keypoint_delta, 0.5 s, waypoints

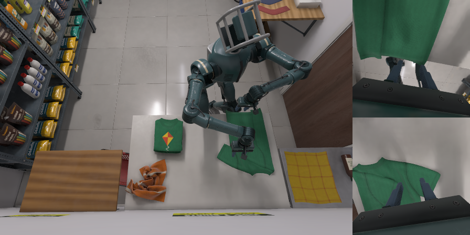R 336 1087 235, 0 96 -26, -100 0 -1, 45. L 393 1088 527, -10 100 0, -100 -10 -2, 45. Base. Camera 1182, -2 92 40, 100 2 0

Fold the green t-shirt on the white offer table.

R424543497494505521503505521 L423542493525509498525495498
